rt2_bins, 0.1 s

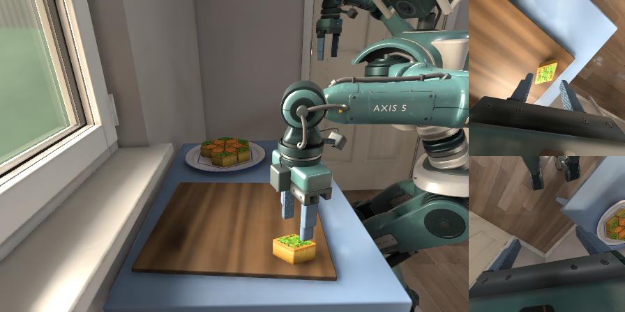R 336 -105 1068, 0 0 -100, 0 100 0, 110. L 75 585 852, 0 0 -100, -85 53 0, 54. Base. Camera -118 964 1163, 60 -69 -40, -77 -64 -5

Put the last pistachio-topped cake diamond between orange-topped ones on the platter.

0 128 128 128 128 128 128 0 129 127 122 128 128 128 130 128 128 128
